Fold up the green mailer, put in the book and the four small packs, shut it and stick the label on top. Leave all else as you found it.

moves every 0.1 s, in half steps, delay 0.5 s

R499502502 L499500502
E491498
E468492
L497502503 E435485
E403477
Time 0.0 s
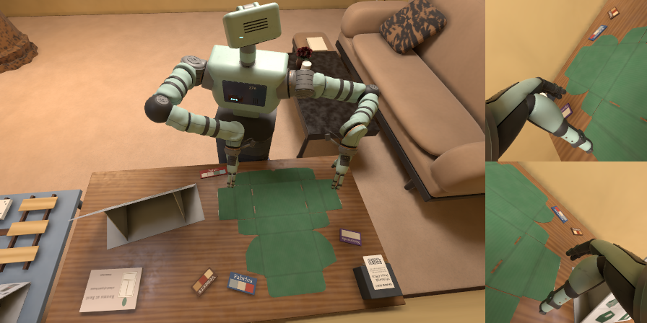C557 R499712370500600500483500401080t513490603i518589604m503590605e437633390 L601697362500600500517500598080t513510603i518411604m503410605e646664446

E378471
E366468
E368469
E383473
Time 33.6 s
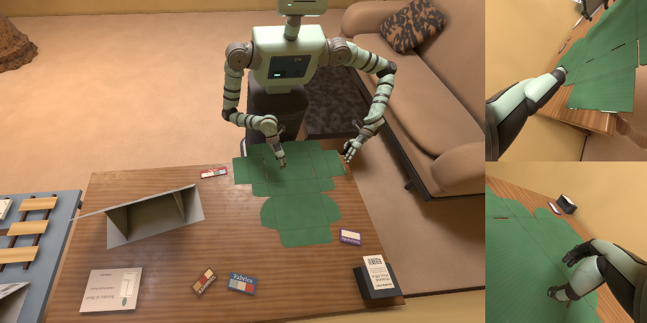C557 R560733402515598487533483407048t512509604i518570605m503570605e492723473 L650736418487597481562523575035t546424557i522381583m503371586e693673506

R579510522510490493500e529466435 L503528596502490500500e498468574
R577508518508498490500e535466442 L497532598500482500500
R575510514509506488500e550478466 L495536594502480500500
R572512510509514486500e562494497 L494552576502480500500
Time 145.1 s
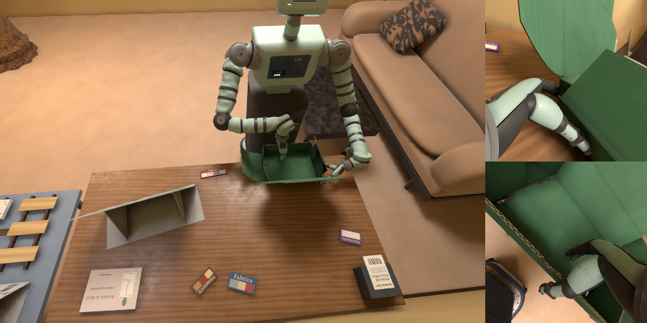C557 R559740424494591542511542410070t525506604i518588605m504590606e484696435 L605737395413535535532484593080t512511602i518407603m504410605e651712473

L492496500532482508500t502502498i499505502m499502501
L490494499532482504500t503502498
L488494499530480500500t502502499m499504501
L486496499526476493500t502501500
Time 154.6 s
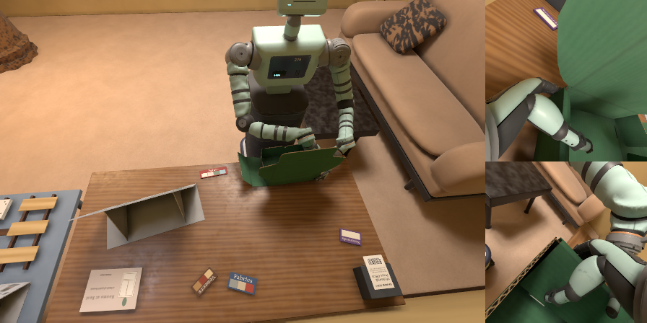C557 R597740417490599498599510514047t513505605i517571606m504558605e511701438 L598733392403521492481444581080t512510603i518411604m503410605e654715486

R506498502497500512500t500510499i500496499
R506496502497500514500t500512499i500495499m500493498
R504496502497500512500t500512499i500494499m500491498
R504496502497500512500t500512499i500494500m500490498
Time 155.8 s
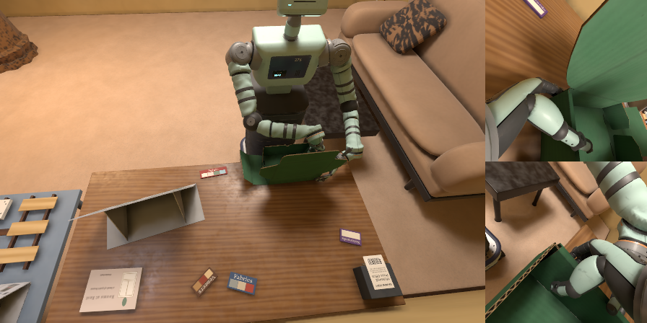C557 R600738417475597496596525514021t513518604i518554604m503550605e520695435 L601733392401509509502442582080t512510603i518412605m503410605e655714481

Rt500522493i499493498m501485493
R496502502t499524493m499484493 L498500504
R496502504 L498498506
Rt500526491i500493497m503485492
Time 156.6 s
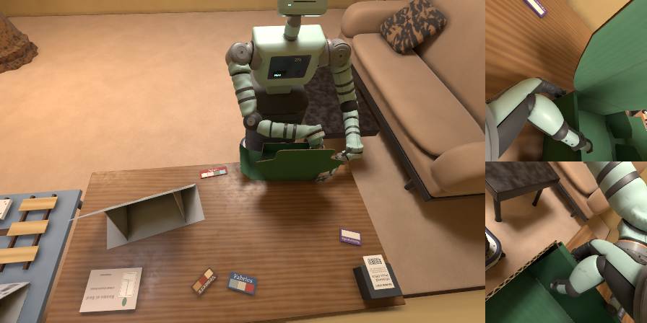C557 R600739417475597496596525514017t514519605i517550603m500547606e519695435 L600733392401510509502442582080t512510603i518412605m503410605e655714482

R498500502500500504500i500490495
R500500502497500516500t498531488i501489495m501482490
R502500502497500520500
R500498502500500500500t498533486i500489495m502482489
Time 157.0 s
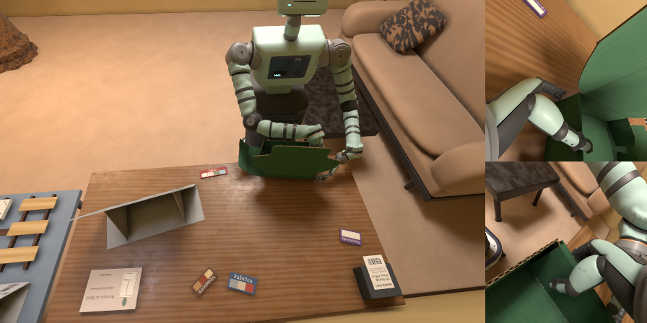C557 R600738418475597496596525514017t516519605i517549603m504548607e519695435 L600733393401510509502442582080t512510603i518412605m503410605e655714482

R496498502503500478500
R490500499504500468500t499535485i499488495m502481489
R490500499506500466500
R494500502506500468500t499535485i500485494m502480488
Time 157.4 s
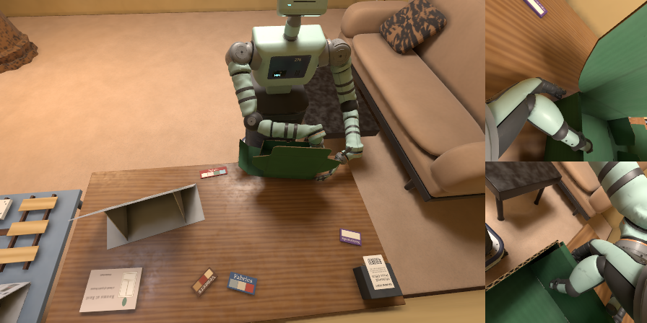C557 R600738418467594495593534513017t515519605i518549603m503547607e523693434 L600733393401509509502442582080t512510603i518412605m503410605e655714482

R496502502503500472500t499535484i500483492m502479487
R496502500501500484500
Rt499535483i502481490m501477485
hold
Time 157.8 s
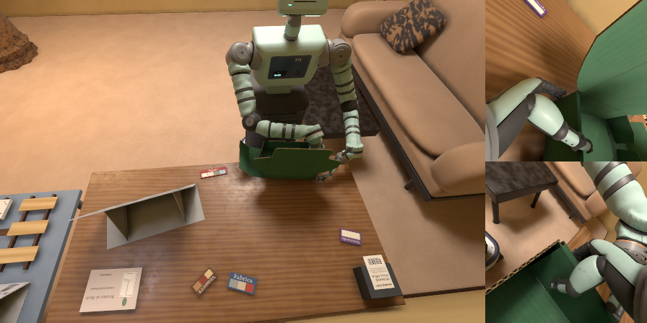C557 R600738418484599498598516514016t514520604i516550603m502548607e514699436 L600733393401510509502442582080t512510603i518412605m503410605e655714482

hold
hold
R500502502499500512500
R504502504497498526500t498536483m501476484
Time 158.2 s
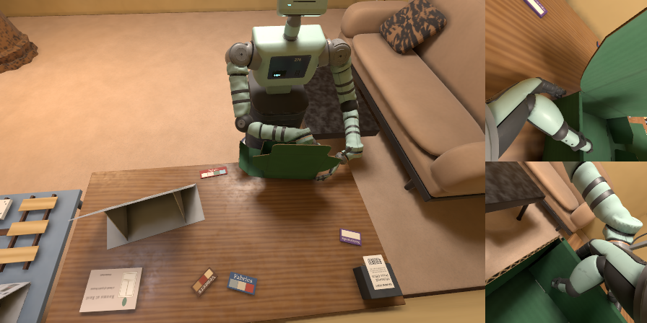C557 R600738418499600500599501514015t514522604i513551604m503549607e510702439 L600733393401509509502442582080t512510603i518412605m503410605e655714482

R504500502494498530500
R504500502494500532500i499482492
R504500502494500532500
R502500502497500528500t499539481i498487494
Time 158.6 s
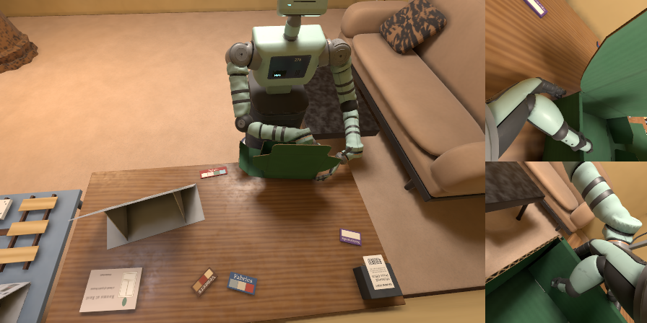C557 R600738418495600500599505514016t515521604i517551604m504549607e511701438 L600733393401510509502442582080t512510603i518412605m503410605e655714482

R498500502500500506500t502539481i495492496m501478486
R496498500501500480500
R492500500504500468500t504537482i498490495e457534514
R490502499506500468500
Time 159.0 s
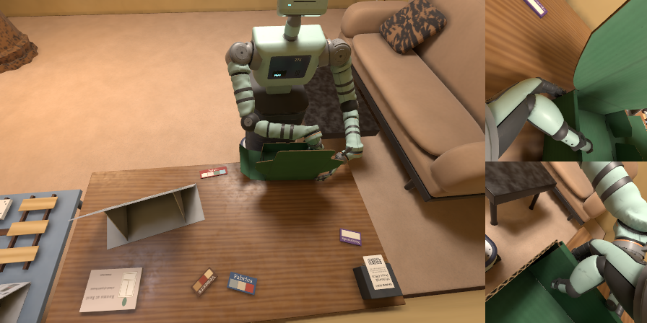C557 R600738418474597496596526514014t513520604i521547602m504547606e521694434 L600733393401509509502442582080t512510603i518412605m503410605e655714482

R492500500504500468500t504535484i500488495m501477485 Lm500503501
R494500500504500470500
R496502500503500480500t505533485i501486493
Li500498499
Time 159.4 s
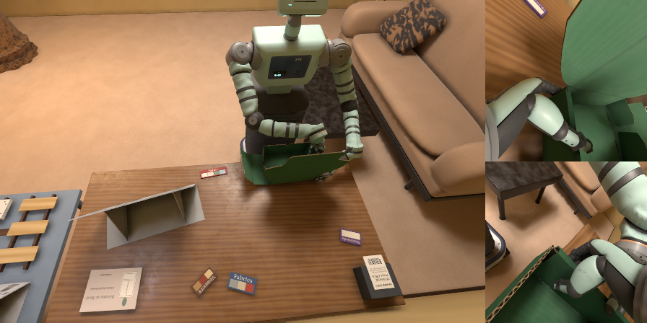C557 R600737418476597497596524514012t510522604i517546602m503547606e517696435 L600733393401509509502442582080t513510603i518412605m503409605e655714482

Rt504531485i501484492m501476483 Li500499499m499504500
hold
hold
R500500502497500514500 Li500497499m499503501
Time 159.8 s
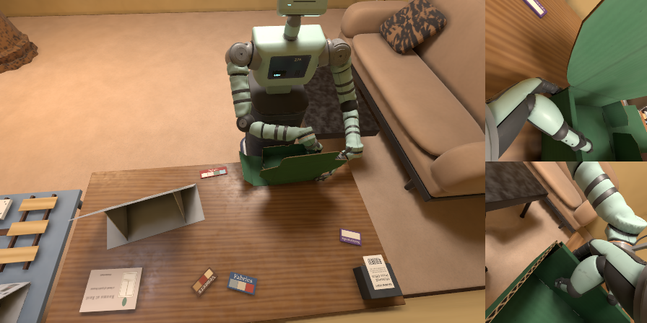C557 R600738418499600500599501514010t510525603i516548603m504548607e510703439 L600733393401510509502443582080t513511603i518412605m504409605e655714482

R502500502495500528500
R504500500494500532500
R504500500494500532500 Li500499500m499504501
R504500500494500532500t505531485i502489494
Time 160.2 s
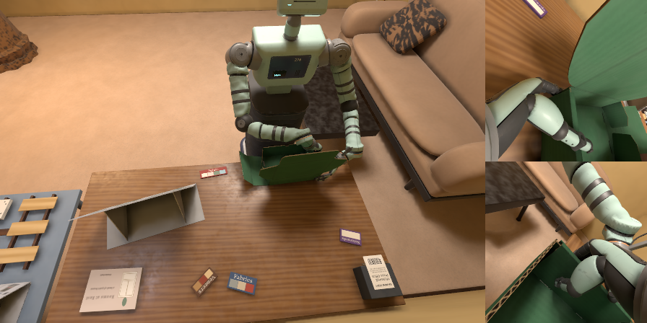C557 R600738418500600500599500514010t510525603i514547603m503547607e510703439 L600733393401509509502443582080t513511603i518413605m504410605e655714482

R502500502495502528500t506534484i502488494m502475484 Li500501500
R498500502498502506500
R494498500503500480500i501490495 Lm499505500
R492498500506500470500
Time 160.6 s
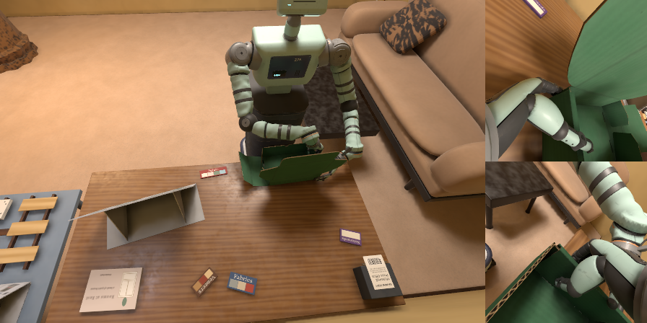C557 R600738418477597497596523514005t510526603i515543601m504544605e518696434 L600733393401509509502442582080t514511603i518410604m504409605e655714482

R492500500504500468500 Lm499504500
R492502500504500466500t505535482i498491496
R492502500504500470500
R496502500503502482500 Lt499499500
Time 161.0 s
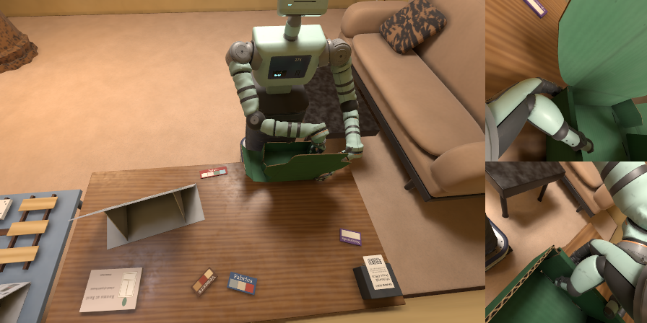C557 R600737418470595496594530514003t511526603i516542601m503542605e520694434 L600733393401509509502442582080t513511603i518411604m504410606e655714482

R498502500500502492500t505533483i502487493m503476482
hold
R498500500
hold
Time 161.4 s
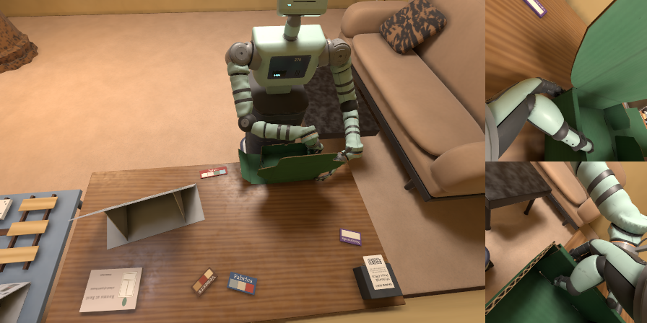C557 R600737418494600499599506515003t511527603i516543602m503542606e511701438 L600733393401509509502442582080t513511603i518411604m503411605e655714482

hold
Lm500503501
hold
Lt500499500
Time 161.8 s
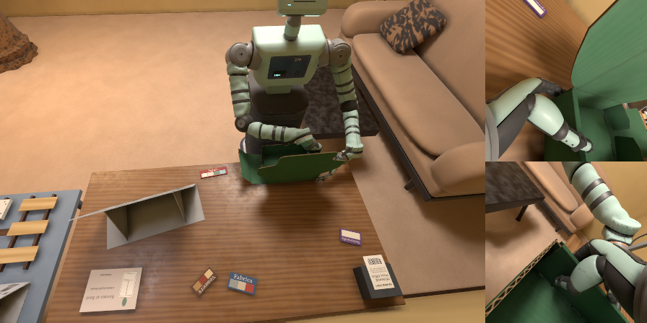C557 R600737418500600500599500514003t511527603i516543602m503542606e510702439 L600733393401509509502443582080t513510603i518411604m503410605e655714482

Lt500498500
Lt500498500
Lt499497500m499504500
R498500502500500500500 Lt499496501
Rt506533483i501488494m503476481 Lt499496501
Lt499495501
Lt499496501
hold
Lt499498500
hold
Rm503475480
hold
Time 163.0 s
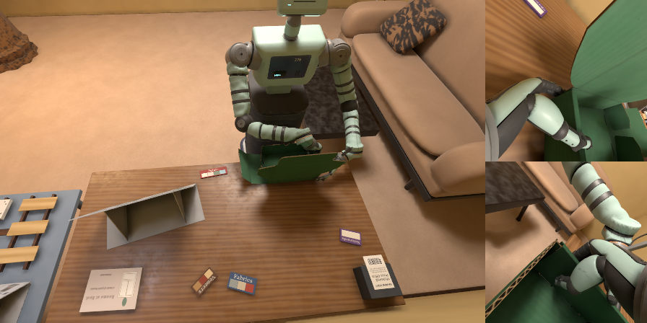C557 R600737418500600500599500514003t511527603i516543602m503542606e510702438 L600733393401509509502442582080t514507603i518411604m503410605e655714482

Lt498498501m500504501
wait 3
Lt498498500
hold
hold
Lt498498500
hold
hold
Lt498498500
hold
Lm500504500
Lt497498500
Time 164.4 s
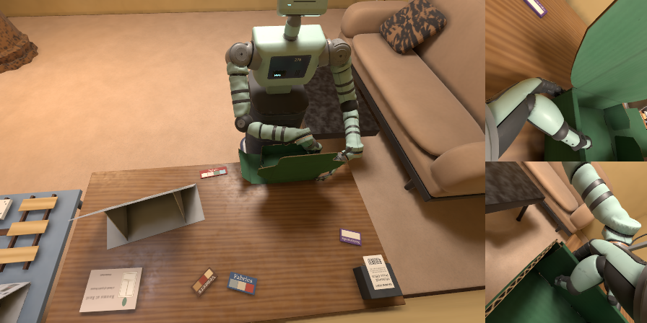C557 R600737418500600500599500515003t511527603i516543602m503542606e510702438 L600733393401509509502442582080t513507603i518411604m503410605e655714482

hold
hold
hold
hold
hold
Rt507533483i501489494 Lm500504501
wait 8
R496508500500504500500 L498504504490504497500
R496514500500506500500 L496506506482508497500
R496516500500506500500 L496508506480508497500
R496516500 L496508506482506495500
R496512500498504500500 L496508506488504495500
Lt493498500
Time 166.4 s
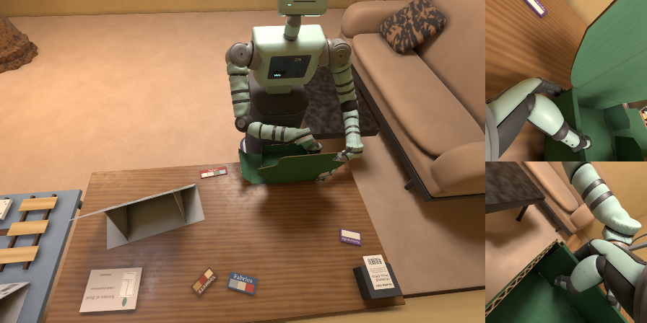C557 R600738418500600500599500514003t512527603i515543602m503542606e510702439 L600733393401510510502445583080t514507603i518411604m504410605e655714482

R496510500 L498506502t491498500
Lt490498500
Lt489497500
Lt488497500m500503500
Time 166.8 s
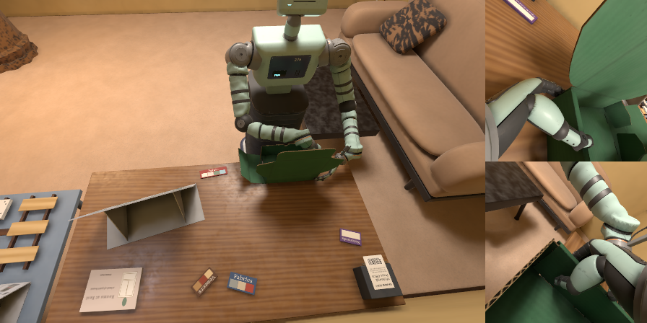C557 R600740418500600500599500511003t512527603i515543602m503542605e509703440 L600734394402514513505454589080t517507603i518411604m503411605e653715482

Lt487497500
Lt486496500m500502500
hold
Lt485496499
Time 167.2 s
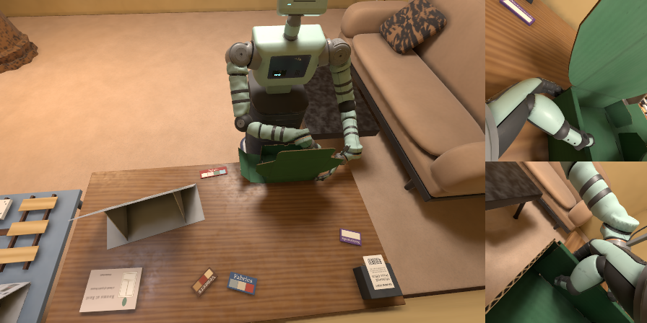C557 R599740418500600499599500511003t512527603i515543602m503542605e509703440 L600734393402514513505455589080t518507603i518411604m504411605e653715482

Lt485496499
Lt484496499
Lm500501500
Lt484496499
Lt483495499m500501501
hold
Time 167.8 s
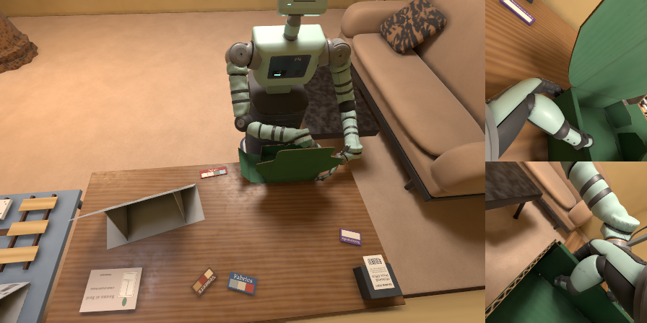C557 R599740418500600499599500511003t512527603i515543602m503542605e509703440 L600734393402514513505454589080t516507603i518411604m504411605e653715482

Ri502490495m503476481 Lt482495499
Lt482495498
Ri500492497 Lt482496498m500501500
Ri496499500 Lt482496498
hold
Ri498493497
Ri499491495 Lm499500500
Lt485495498
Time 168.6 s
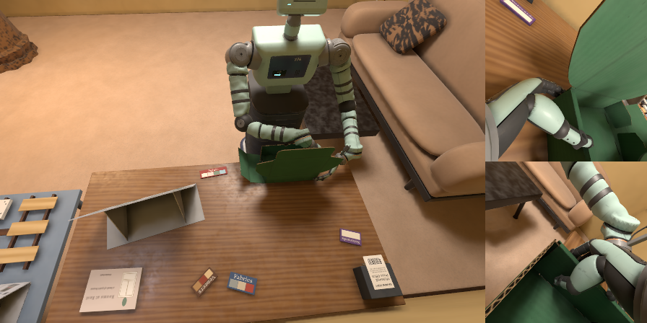C557 R600740417500600499599500510003t512526604i522542602m503542605e509703440 L600733393402514513505454589080t515507603i518411604m504411606e653715482

Lt487495498
Lm500500499
Lt490496499
hold
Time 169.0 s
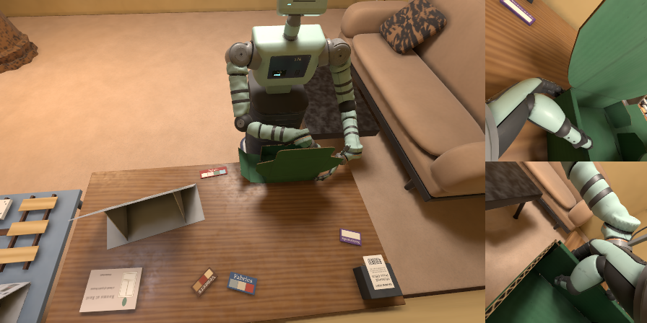C557 R599740418500600499599500511003t512527603i517544603m503542605e509703440 L600733393402514513505454589080t514508604i518411604m504411606e653715482

Lt492497500
hold
Lt493497499
Lt494497499
Lm501500501
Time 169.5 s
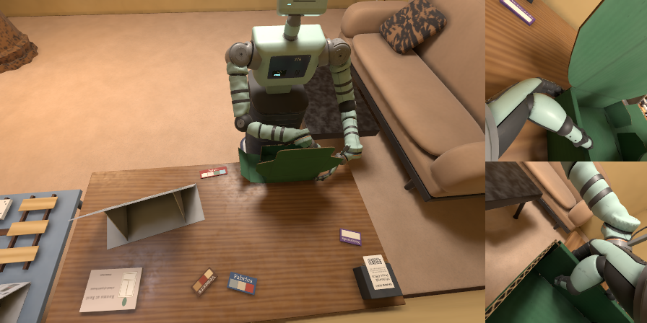C557 R599740418500600499599500511003t512527603i517543602m503542605e509703440 L600734393402514513505454589080t516508603i518411604m503410605e653715482

Rt506531485i500492496m502481487
Rt503515496i500496499m501489494 L500500500
Rt500499500i500501500m500499500 L500494498t493498500m500501500
Rm500501500 L498492496
Rt500498500i500502500 L500490496t497499500
Rt500498500i500502500m500501499 L510492497t497498500
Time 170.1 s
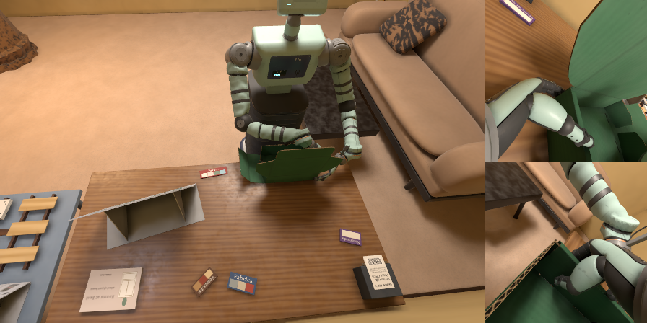C557 R599740418500600499599500511003t512527603i517543602m503542605e509703440 L600734394402514513505455589080t517508602i518411604m504410605e653715482

Rt500497499i500504500m500503499 L522496499t500501501
R498482504t501492500i500512502m500511498 L552500503t502504501
R500456504t501488500i500519502m500524498 L584502506t501504501
R498442502t501485501i500523502m500524500e492462464 L598504509t499502500e530482502
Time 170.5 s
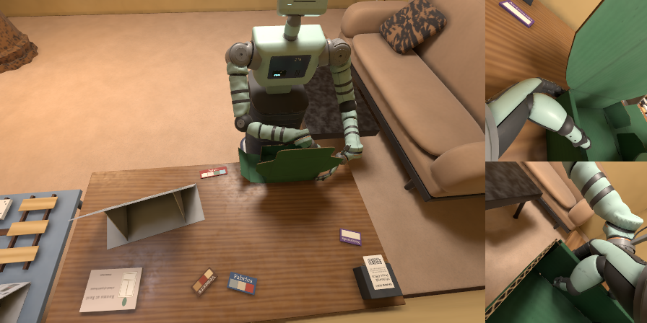C557 R599740417500600500599500510007t512525604i517545602m503545606e509704440 L600732393402515513505455589080t512507602i518411604m504411605e654714482

R496440500t500483501i501523501m500520501e490458461 L602506509498502500500t500501500
R494440500502502500500t500482501i501521501m500517501e494464470 L579504512492510496500
R492440500502504498500t500482499i501517499m500517500 L547498514484520491500
R484448499500506500500t500487498i500510498m500515499 L521496515481526489500t501500500
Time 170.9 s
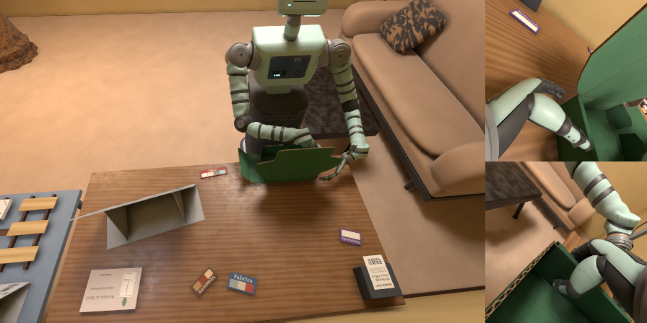C557 R599736418500600500599500510025t512518604i517556604m503555604e509702438 L612731393402515513505455589080t512510603i518411604m504411605e658712482

R476458497500512500500m500509500 L505496516479528487500
R468464494500518500500m500504500 L499496516479528487500
R462468494500520500500 L497496516479528489500
R460476494502520500500 L497496514479528489500
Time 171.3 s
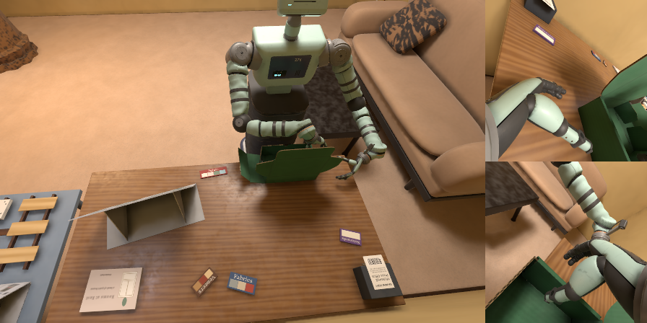C557 R598722417500600500600500508074t512496605i518585606m503581606e506695432 L629732395404518519511461591080t512511603i518411604m504411605e663708481

R460482494502520500500 L497496516479526487500
R460484494500522500500 L497496516481526487500
R458484494500522500500 L497494516481528487500
R458484494500522500500 L497494516479528489500
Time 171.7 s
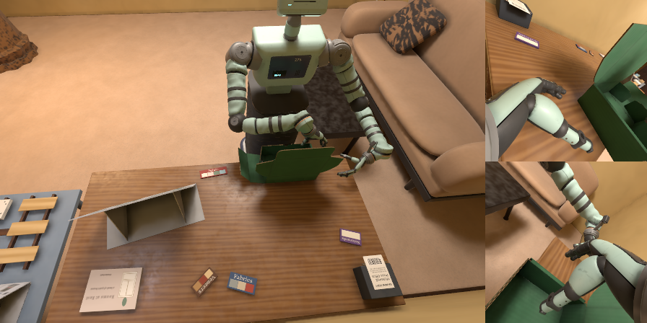C557 R592713416500600499600500496080t512489603i518585605m503590605e500691429 L631731399412531535528475593080t513510603i518411604m504411605e664706477

R458484494500522500500e468492500 L497494516479528489500
R454486492500520500500 L497494516479528487500
R448488491500518500500 L497496518479528487500
R444488491500516498500 L497496518481526489500
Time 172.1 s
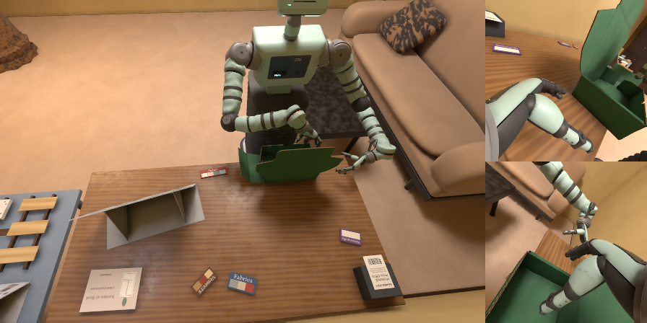C557 R583708414500600500598500479080t512489603i518585605m503590605e492689428 L631730403424546546545486588080t513510603i518411604m504411605e665703475

R442488491500516496500 L497494518481526489500
R440496491500510496500 L497494518479528487500
R438502491498500494500e442504531 L497496518479528489500
R436506493498494492500e442510541 L497496518479528489500
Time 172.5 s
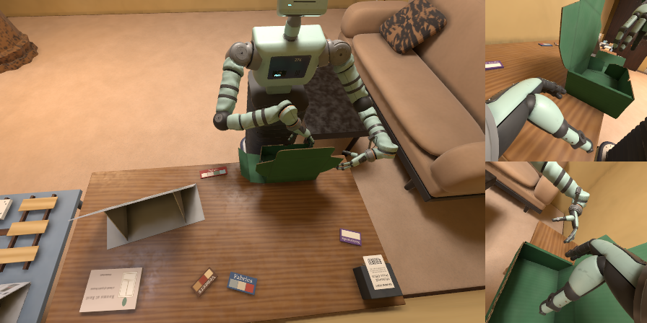C557 R573705412501600500593499464080t512489603i518585605m503590605e483688430 L631729406440561552562495578080t513510603i518411604m504411605e666702474

R436510493499492490500 L497496518481528487500
R436512493499488490500 L495496520481526487500
R436514493499486490500 L495494520479526489500
R438514493497486490500 L489488519477520487500e503506512
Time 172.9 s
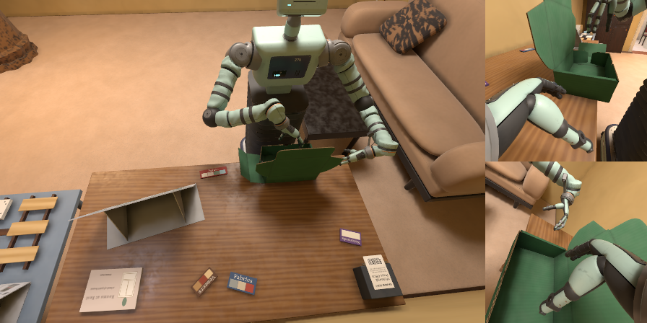C557 R559703410506600499591494458080t512489603i518586605m503590605e470688435 L632728410459575551579501562080t513510603i518411604m504411605e667701474

R438514491497486490500 L477482521473512483500
R436514491499486490500e466502540 L465476520473500483500
R436514493499484490500 L457468516475486485500
R438516493499484490500 L451468514477478485500
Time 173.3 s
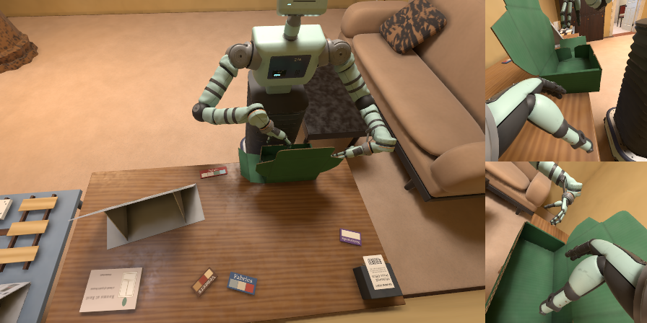C557 R546705408513599499593487466080t512489603i518586605m503590605e457690446 L631728414475585545589502546080t513510603i518411604m504411605e668700475

R438514493497486490500 L449468511479476487500e487514513
R438514491497486490500e491510528 L447470509481476487500e484514505
R438514491499484490500e497512522 L446470507481474487500e482512495
R440516493499484490500 L436476501481472489500e475512481
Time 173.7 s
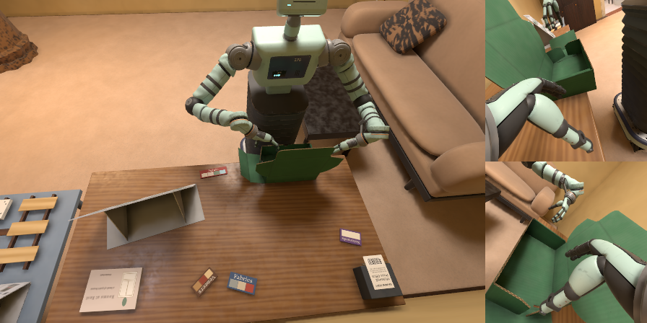C557 R531708405523597499595477479080t512489603i518586605m503590605e449691457 L623721417488596524587498548080t513510603i518411604m504411605e668704481

R440516493497486490500 L424482494483470489500e464512466
R438516491499486490500 L415492486488472493500e446512451
R438514491499484490500 L407504475494474498500e431514444
R438514491496484492500 L404512467498474500500e421512444
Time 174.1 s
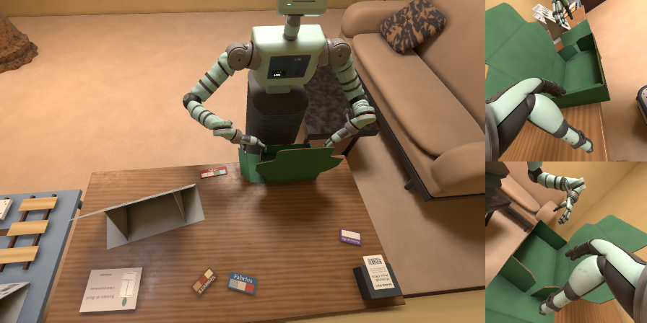C557 R519710404531595500595470489080t512489603i518586605m503590605e446693464 L613715418495599509578498563080t513510603i518411604m504411605e664708483

R440514491496486492500 L404514467500474500500e415508448
R460510496498490494500 L433512479500482500500
R486504501
L500504502
